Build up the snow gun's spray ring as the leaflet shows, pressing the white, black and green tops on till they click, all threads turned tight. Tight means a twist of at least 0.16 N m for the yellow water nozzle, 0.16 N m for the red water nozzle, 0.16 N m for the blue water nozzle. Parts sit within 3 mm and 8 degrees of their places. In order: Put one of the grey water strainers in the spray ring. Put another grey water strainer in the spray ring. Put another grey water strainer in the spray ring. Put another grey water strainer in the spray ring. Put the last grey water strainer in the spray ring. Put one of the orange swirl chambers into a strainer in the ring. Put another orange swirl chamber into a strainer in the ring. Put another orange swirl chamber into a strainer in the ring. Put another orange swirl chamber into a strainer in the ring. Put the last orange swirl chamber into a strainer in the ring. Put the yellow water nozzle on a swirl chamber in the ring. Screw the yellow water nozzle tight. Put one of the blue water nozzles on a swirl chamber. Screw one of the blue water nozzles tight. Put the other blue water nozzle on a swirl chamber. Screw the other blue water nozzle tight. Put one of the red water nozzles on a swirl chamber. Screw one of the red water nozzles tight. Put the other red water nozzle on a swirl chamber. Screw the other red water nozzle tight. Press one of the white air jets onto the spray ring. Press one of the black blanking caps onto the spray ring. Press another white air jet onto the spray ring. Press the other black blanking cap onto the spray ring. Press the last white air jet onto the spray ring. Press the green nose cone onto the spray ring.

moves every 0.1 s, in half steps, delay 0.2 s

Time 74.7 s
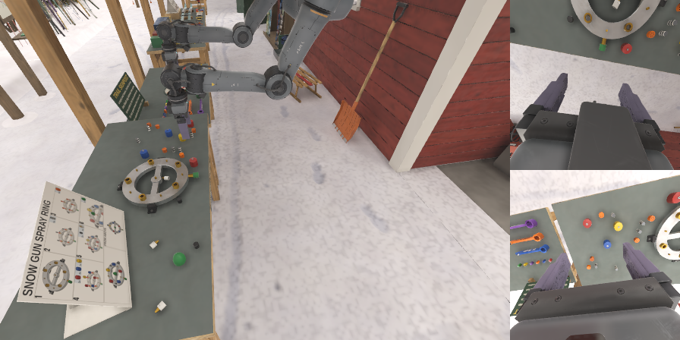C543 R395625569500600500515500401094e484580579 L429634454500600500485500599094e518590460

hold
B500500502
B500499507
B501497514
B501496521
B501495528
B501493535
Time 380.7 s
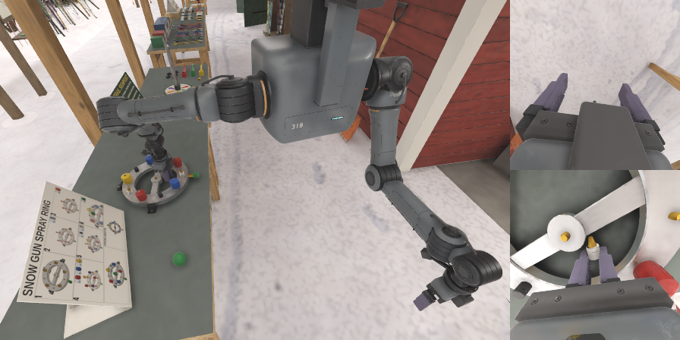C543 R389705458500600500516500599019e400586404 L627698313500600500404500473094e610654402

R516414462500488500500
R527432436498484499500
R536458415498484499500
R540482403499484498500e530498397
R543498398500482500500e537500398
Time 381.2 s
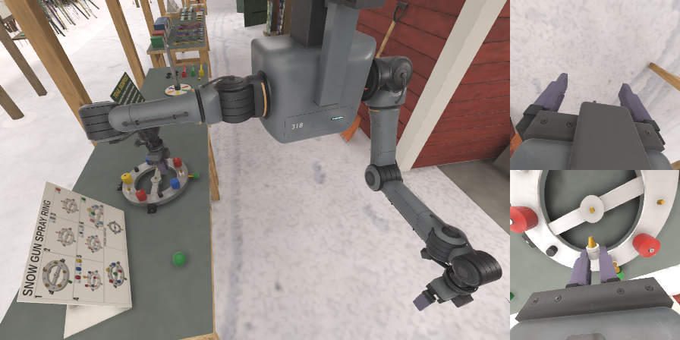C543 R395684445500600500505500600019e402580381 L627699313500600500404500473094e610654402

R543506398500482500500e543498404
R541520405499482498500e542494417
R537544412499484498500e538498437
R530564431500484500500
R520580455500482500500
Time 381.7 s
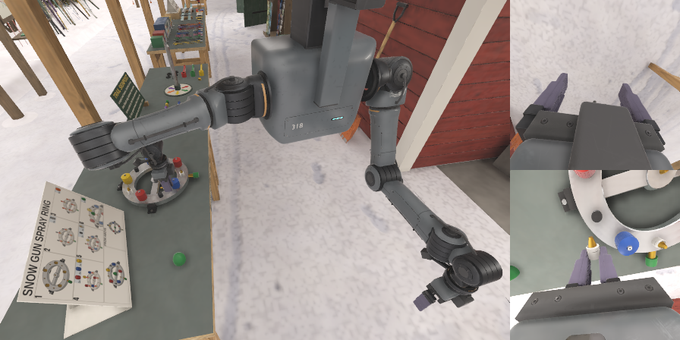C543 R405686420500600500490500599019e411579359 L627698313500600500404500473094e610654402

R510576476500484500500
R502560491501490502500e476500540
R499540498501494502500e478496540
R500522500e486496523
R500508500e493496512
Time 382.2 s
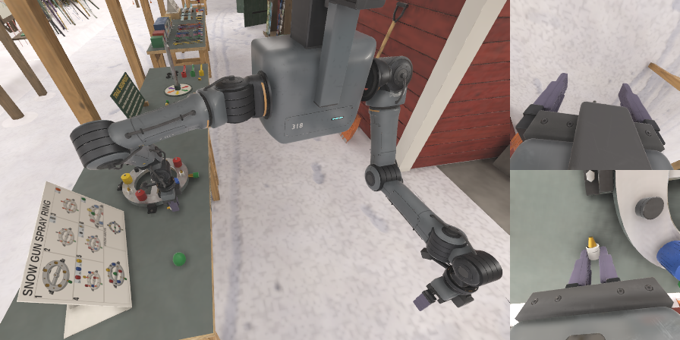C543 R409705411500600500477500597019e411580360 L627699313500600500404500473094e610654402

hold
hold
hold
R502500499499500498517
hold
hold
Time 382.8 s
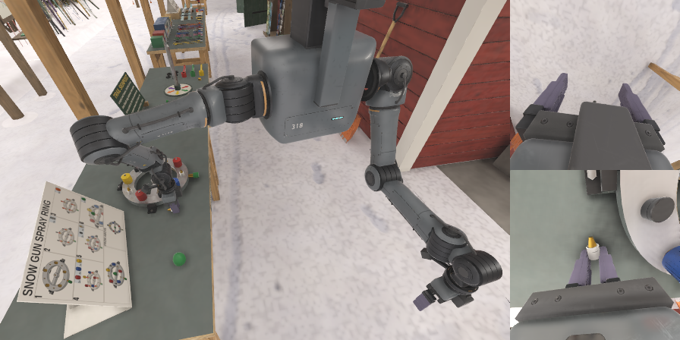C543 R409707411499600500476500597019e409579364 L627699313500600500404500473094e610654402

hold
hold
hold
R500496500
R498482501
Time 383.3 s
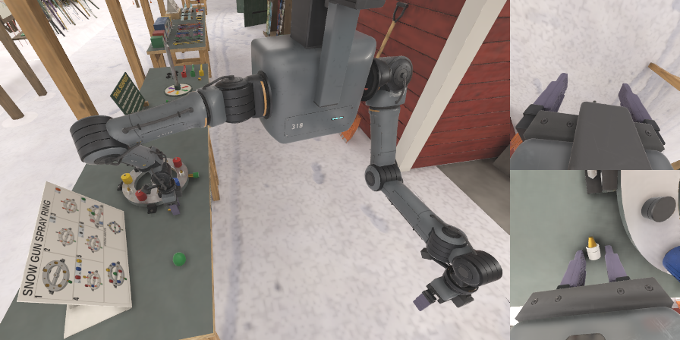C543 R409707411500600500476500597036e409579364 L627698313500600500404500473094e610654402

R498462501501500498500
R498444499505500480500
R493436498508500462500
R476446495510500455500
R465466494511500453500
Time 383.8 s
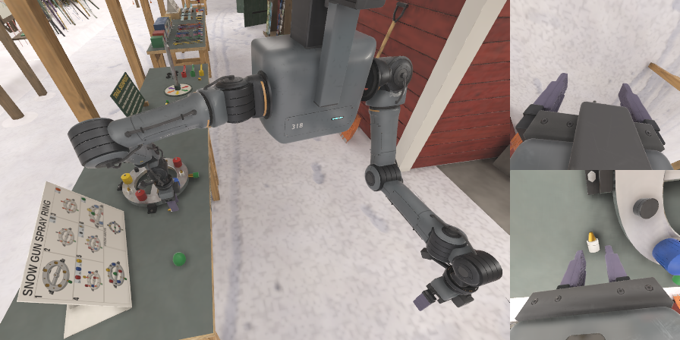C543 R409699411506600501477500597036e412577358 L627698313500600500404500473094e610654402

R474490495512500455500
R485506498510500462500
R496510499504500478500
R498504501
hold
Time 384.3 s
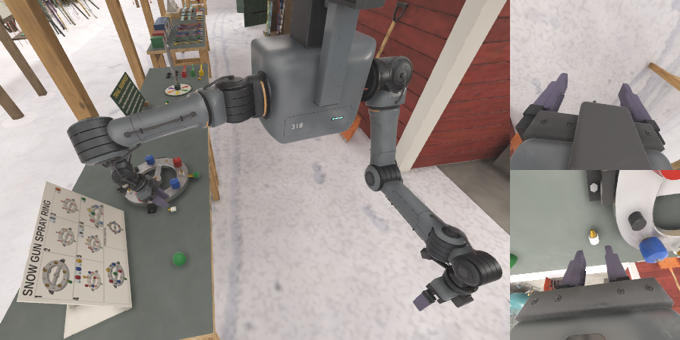C543 R403692410547587511477500597036e408578365 L627699313500600500404500473094e610654402

R500500500500500500500
hold
R502502499
R513514500500502500500
R521526502
R516532504500502500500
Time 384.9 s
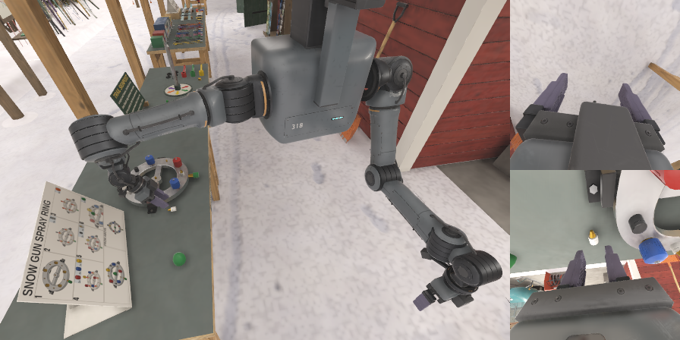C543 R403693410548587512477500597036e408578365 L627699313500600500404500473094e610654402

R504532501
R498532501e488498531
R498530501
R500526500
R500520500
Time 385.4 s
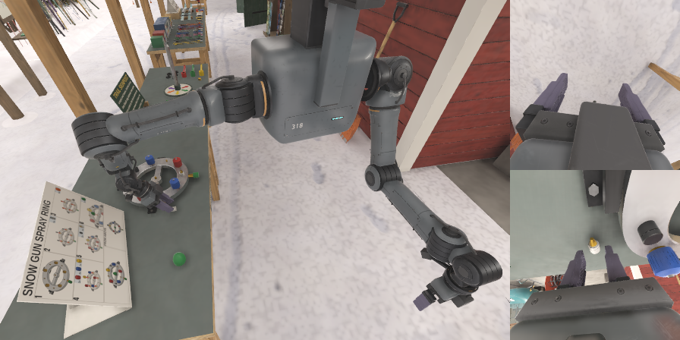C543 R405701410549587511478500598036e406579370 L627698313500600500404500473094e610654402

hold
R500502500
hold
hold
R500500500500500500464
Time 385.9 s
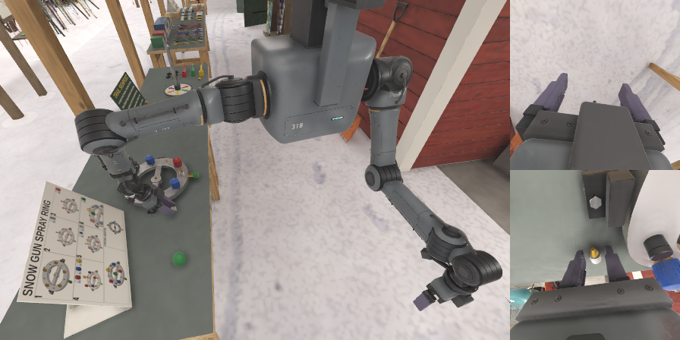C543 R406705410549587511478500598036e404580374 L627698313500600500404500473094e610654402

hold
hold
hold
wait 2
R500488500
R498464501502502501500
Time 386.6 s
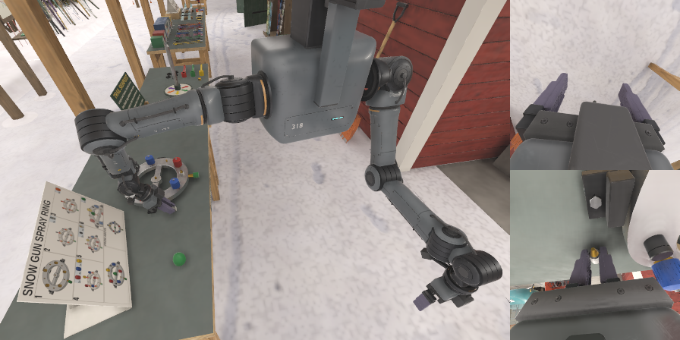C543 R405705410549587511478500598019e404580374 L627698313500600500404500473094e610654402

R495442512512508505500
R493428525525518507500e522470448
R489430541535528513500e524474455
R484444551540534517500
R482460561543536519500
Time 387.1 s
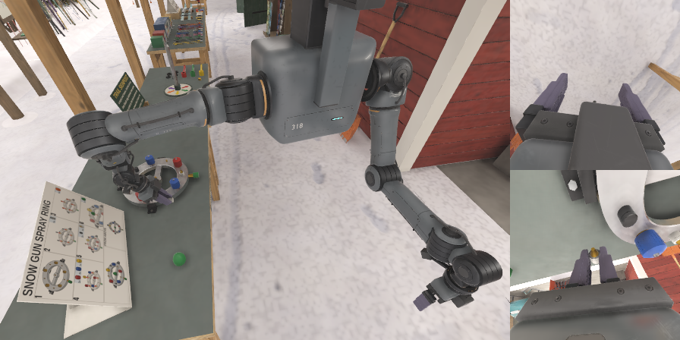C543 R404692414545587518488486598018e408576365 L627699313500600500404500473094e610654402

R482472566542534521500
R479480571540534524500
R477490571541534526500
R477496571539532528500
R477500571538532529500
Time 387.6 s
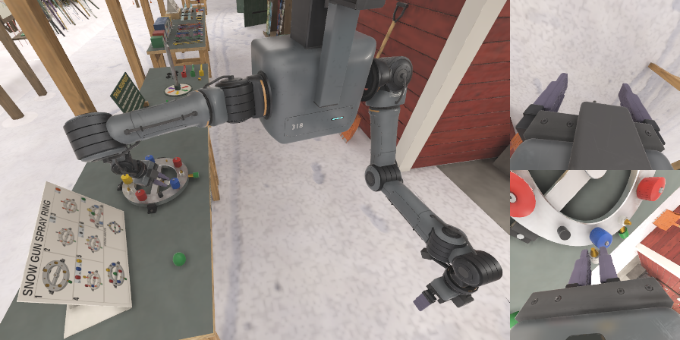C543 R399683432537585538526452583018e411574360 L627698313500600500404500473094e610654402

R477502571538532531500
R477504571539530532500
R478506569537528535500
R478508569534528538500
R478510569534528538500
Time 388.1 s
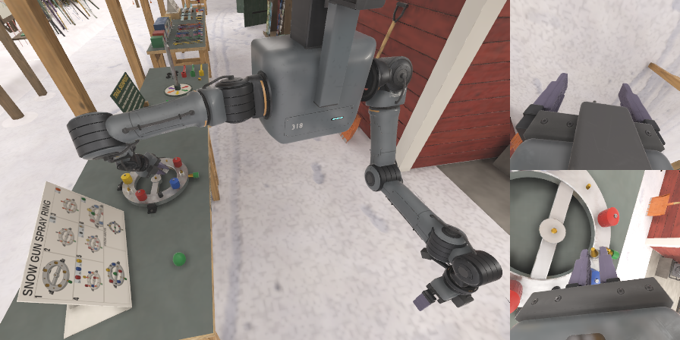C543 R392683452527577558564441549018e408577365 L627698313500600500404500473094e610654402

R478510569534528538500
R476510567533526540500
R478512567531522543500
R479514562529522544500
R481516558530522545500
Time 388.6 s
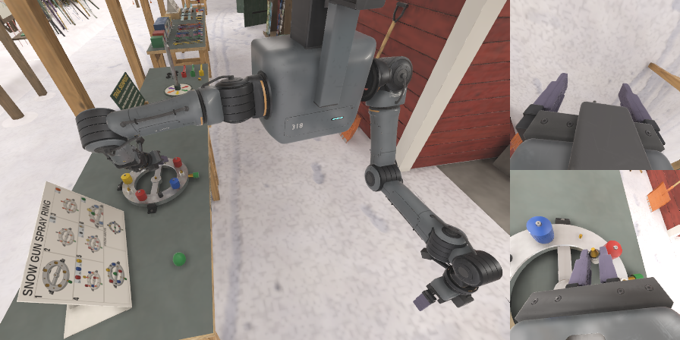C543 R385686473517563576593465508018e403582380 L627698313500600500404500473094e610654402

R484520546527518542500e495538560
R489526534522512533500e498544551
R495524518515508523500e501536533
R498510509
hold
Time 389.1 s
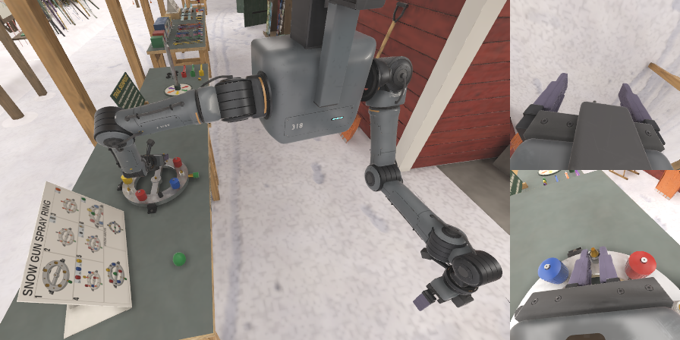C543 R382692484510550586599499489018e401591395 L627699313500600500404500473094e610654402

R499500498500500500500
hold
R500500500
hold
R500500500504500499500
R500500500506500500500
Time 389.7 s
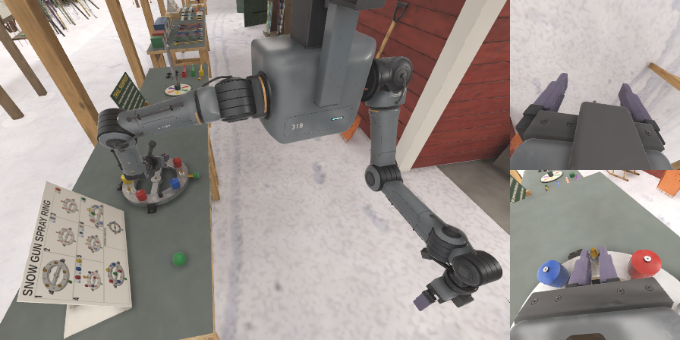C543 R382692484510550586599500489018e401592395 L627698313500600500404500473094e610654402

R502500499506500500500
R501500502506500498500
R498500501506500498500
hold
hold
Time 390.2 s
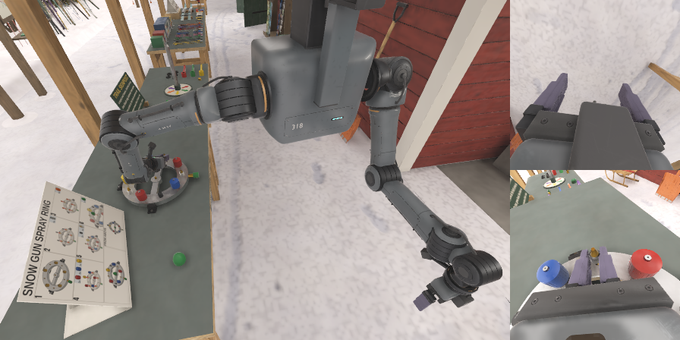C543 R382692484510545589599500489018e401594396 L627698313500600500404500473094e610654402

hold
R500498500498500501500
R500498500496500501500
R500500500494500502500
R500500500494500500500
R499500498494500500500
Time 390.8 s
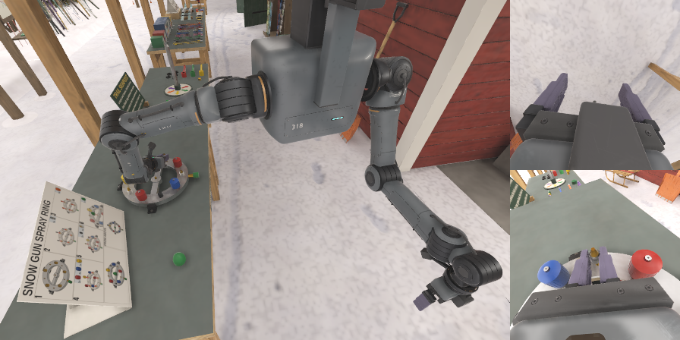C543 R381692484510546588599500489018e401594396 L627698313500600500404500473094e610654402

R499500498494500502500
R500500500496500501500
hold
R500500500
hold
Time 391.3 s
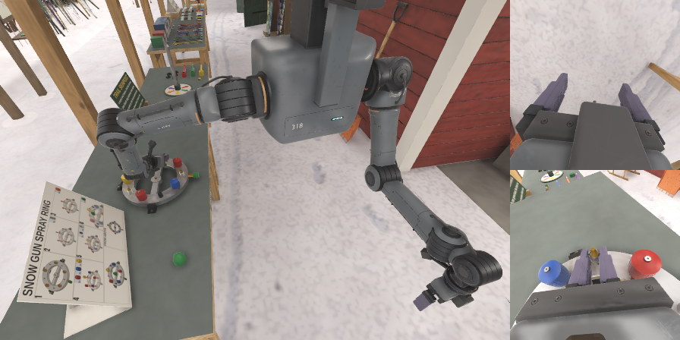C543 R382692484510550586599500489018e401592395 L627698313500600500404500473094e610654402

hold
R500502500
R500506500
R500510500
R500514500
R500518500
R500516500
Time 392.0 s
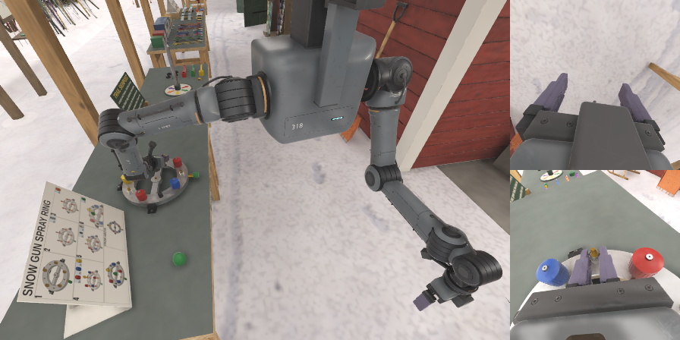C543 R381694484510550586599500489018e401592395 L627698313500600500404500473094e610654402

R502518499
R500516500
R499518498
R501522498
hold
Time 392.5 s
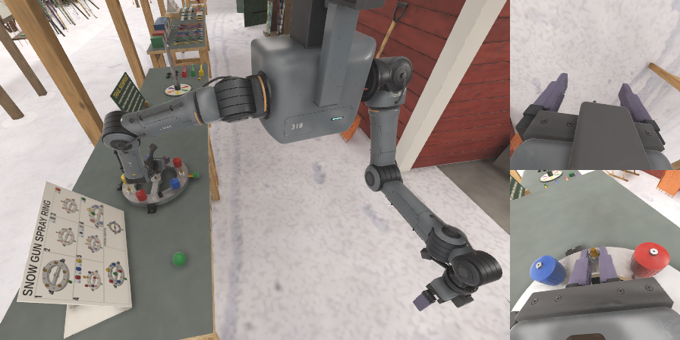C543 R381696484510548587599500488018e401596398 L627698313500600500404500473094e610654402

hold
R499512498
R499502498
R499498498
R499496498
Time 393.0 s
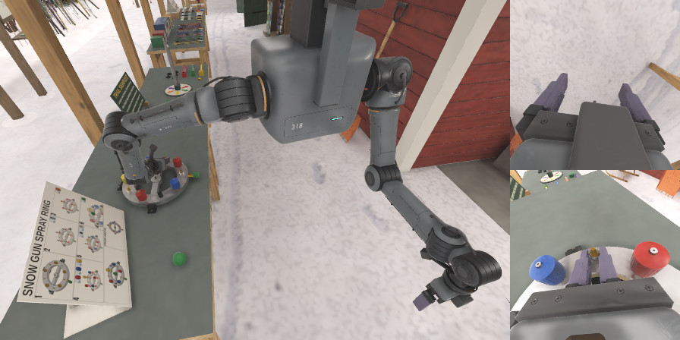C543 R381697484510549587599500488018e401596398 L627699314500600500404500473094e610654402

hold
hold
R500496500500500500539
hold
hold
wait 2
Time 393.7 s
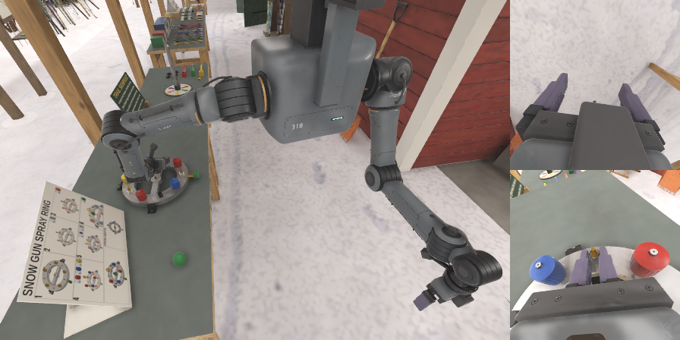C543 R381697484509550586599501489018e401595398 L627698313500600500404500473094e610654402

R499498498
hold
hold
R500486500
R501460498
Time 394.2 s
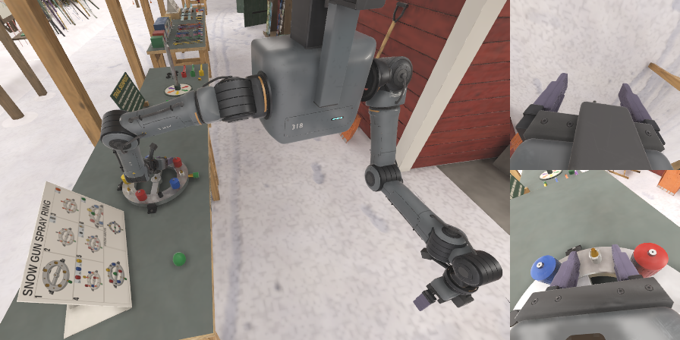C543 R381696484509550586599500489057e401595397 L627698313500600500404500473094e610654402

R503438482496498499500
R511426459491498496500
R522434433486498496500
R532458411479496494500
R537482398475494493500
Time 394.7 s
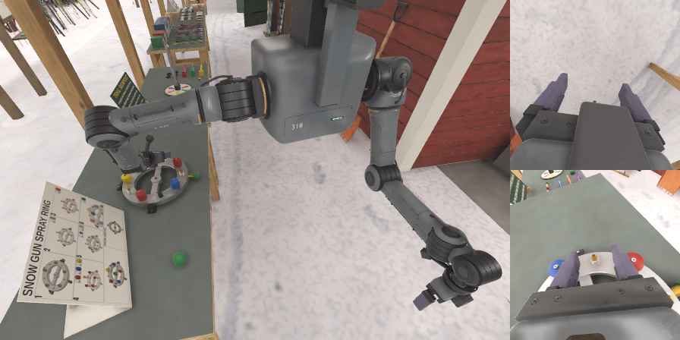C543 R383682478509554584600499491057e401584384 L627699313500600500404500473094e610654402

R538500393473492493500
R537510391473492493500
R537512391473492493500
R536512389473490493500
R536512389473490493500
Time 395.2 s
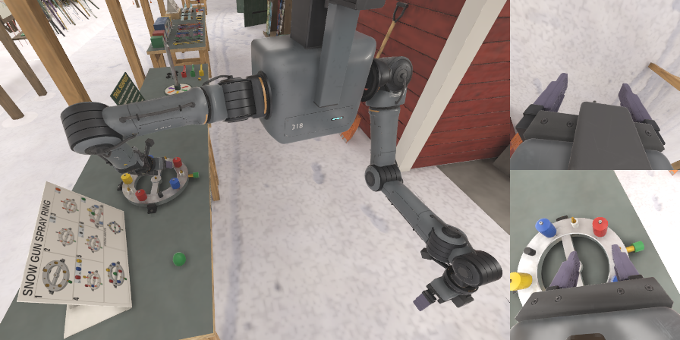C543 R394679449507572569600491499057e411570361 L627699313500600500404500473094e610654402

R535512390474490495500
R535510392474490495500
R536510389474490495500
R536512389474490495500
R535512390474488497500
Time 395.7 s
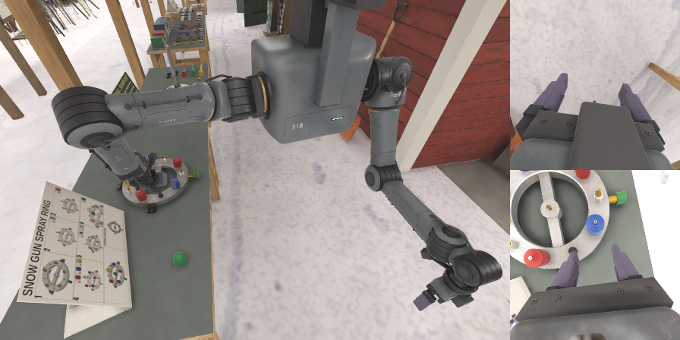C543 R404682419505587549599488512057e420557351 L627698313500600500404500473094e610654402

R537510391475488499500
R537508391473488500500
R536510389472488498500
R536512389475488499500
R535512390475488501500
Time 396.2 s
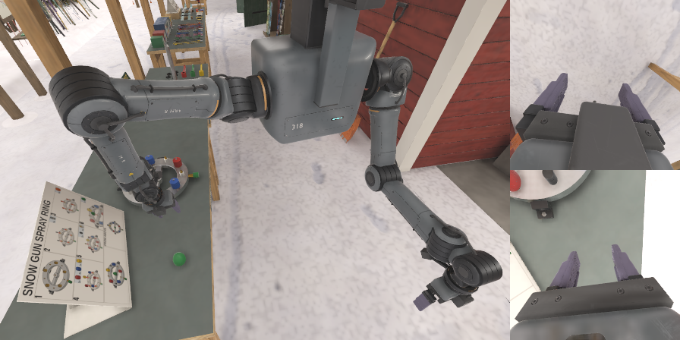C543 R414685388503596527596490526057e428547347 L627698313500600500404500473094e610654402

R534516394475488501500
R532522401475488501500
R525528422482490501500
R516532449488494501500e485524500
R509526474492498500500e483522505
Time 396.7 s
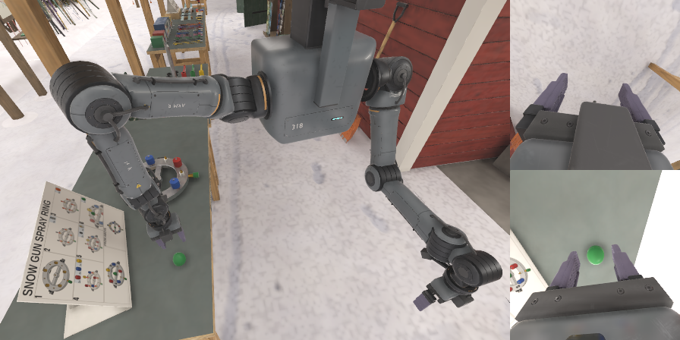C543 R424690358500600503592499539057e430546345 L627698313500600500404500473094e610654402

R504512491e489512505
R500502500500500500500
R500500500
hold
R500508500
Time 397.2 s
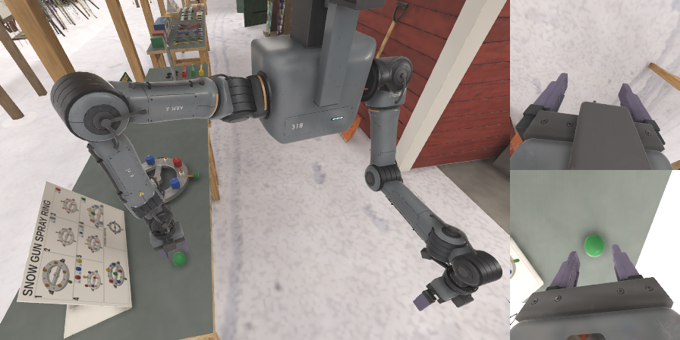C543 R425694354500600500592500540057e428549346 L627698313500600500404500473094e610654402

R499520496
R497528497
R499532498
R500532500
R500530500
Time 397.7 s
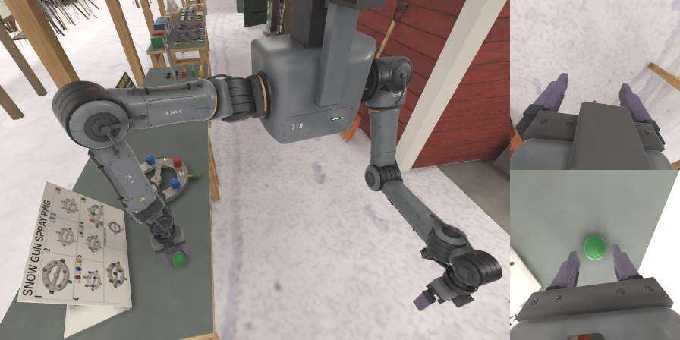C543 R425699354500600500592500540057e427553346 L627698313500600500404500473094e610654402

R493526498e462524534
R496520499e431524578
R502514501e438522579
R507508502e470516540
hold
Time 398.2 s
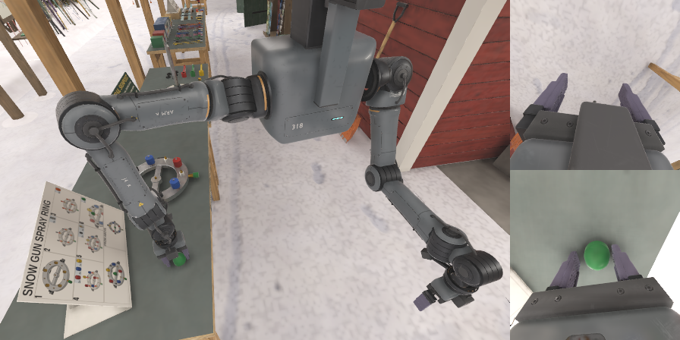C543 R425706353500600500592500539057e417560354 L627699313500600500404500473094e610654402

hold
hold
hold
hold
R501502502
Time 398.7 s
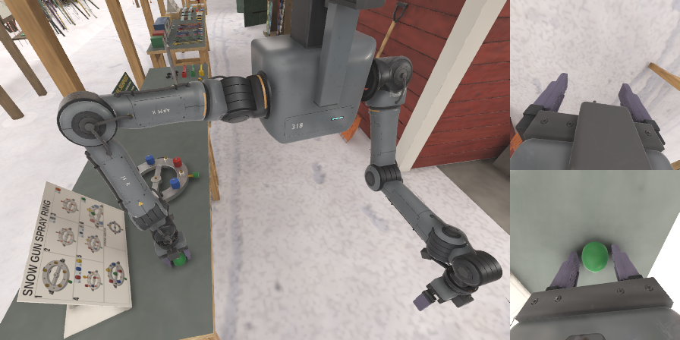C543 R425706354500600500592500540057e413562359 L627699313500600500404500473094e610654402

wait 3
R500500500500500500460
R500500500500500500460
R500500500500500500460
hold
hold
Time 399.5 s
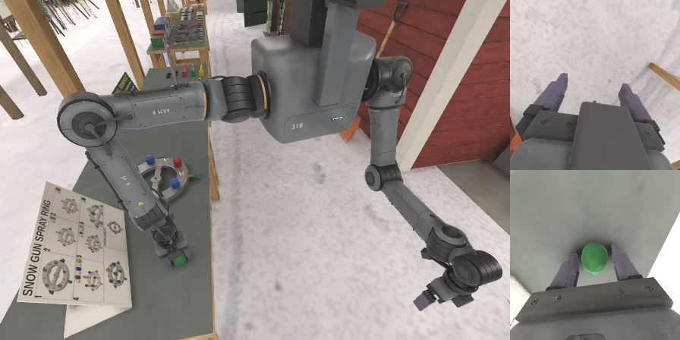C543 R425707354500600500592500540057e413562359 L627698313500600500404500473094e610654402

R500500500500500500460
R498496501500500500490
R496476507500500500490
R491458519500500500490
R476452547
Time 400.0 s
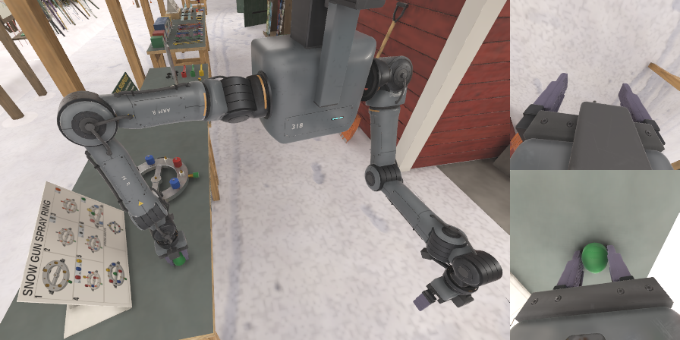C543 R425706354500600500592500540043e413562359 L627699313500600500404500473094e610654402

R464458575
R457468590
R455476594
R453482597
R454486599
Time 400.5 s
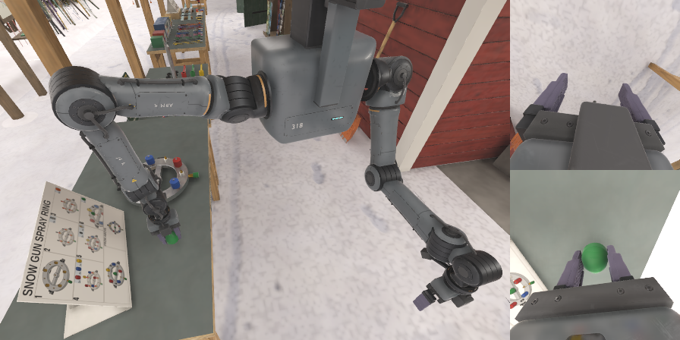C543 R416695371500600500592500540043e418551357 L627699313500600500404500473094e610654402

R451490598
R451492598
R454494599
R454494599
R451496598
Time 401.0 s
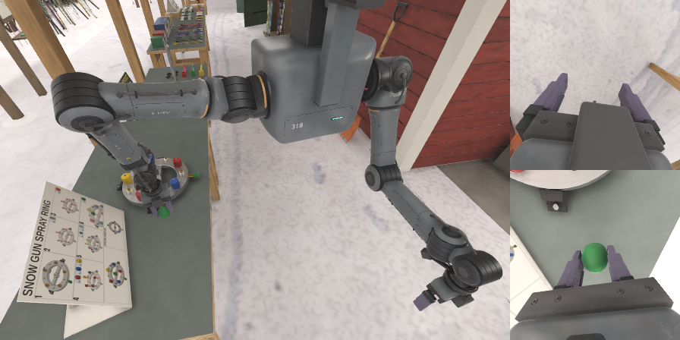C543 R403691398500600500592500540043e413555362 L627698313500600500404500473094e610654402

R451496598
R453498597
R454498599
R453500597
R453504597
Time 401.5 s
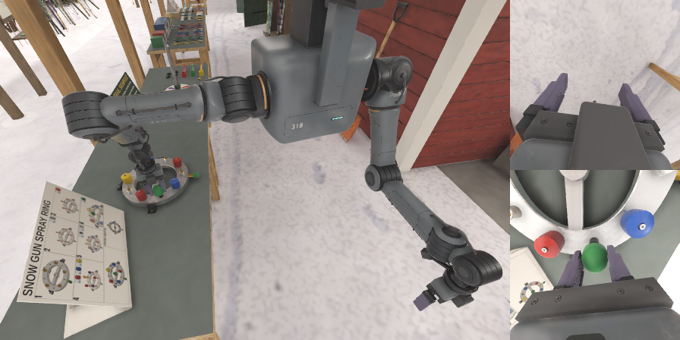C543 R390690425500600500592500540043e405568372 L627698313500600500404500473094e610654402

R456508592
R461510582
R471518558
R481522535
R490514517
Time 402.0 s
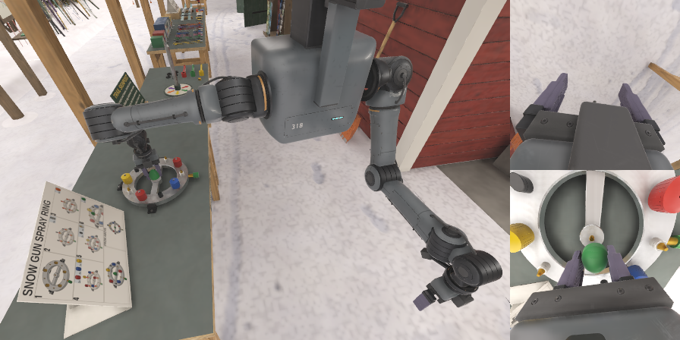C543 R378692450500600500592500540043e400583390 L627699314500600500404500473094e610654402

R497504505
hold
hold
hold
R500502500
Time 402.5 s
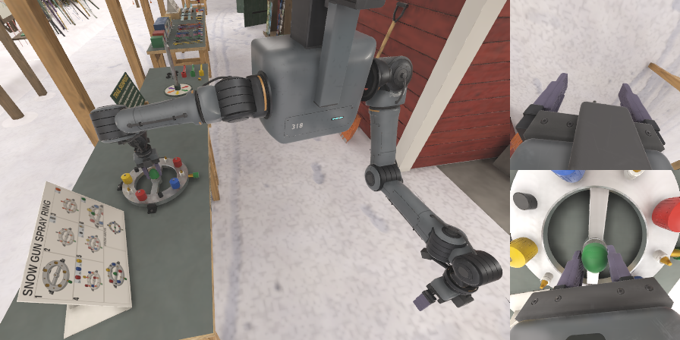C543 R376695453500600500592500540043e400587395 L627698313500600500404500473094e610654402

R500506500
R500512500
R500516500
R499518498
R500520500
R500520500
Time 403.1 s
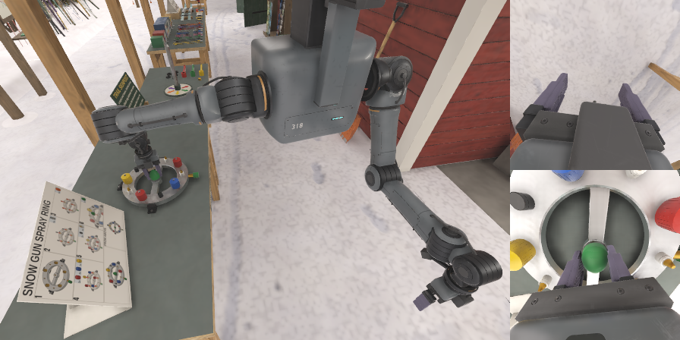C543 R376697453500600500592500540043e400588396 L627698313500600500404500473094e610654402

R501520502
R500524500
R500528500
hold
hold
